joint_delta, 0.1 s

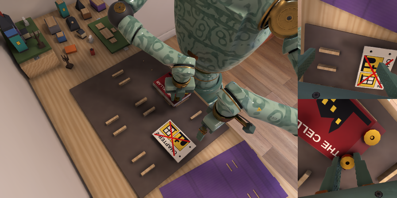R joints 86 -3 -107 99 102 -91 83, 324 80 55, 0 0 -100, -77 64 0, 23. L joints 46 62 -45 131 116 -127 7, 362 280 136, 0 -1 -100, 99 -11 0, 110. Torso joints 313. Base. Camera 717 342 823, -34 -38 -86, -74 67 0

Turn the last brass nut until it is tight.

R522495481501503531774492 L500500500499500500500500 B500500500
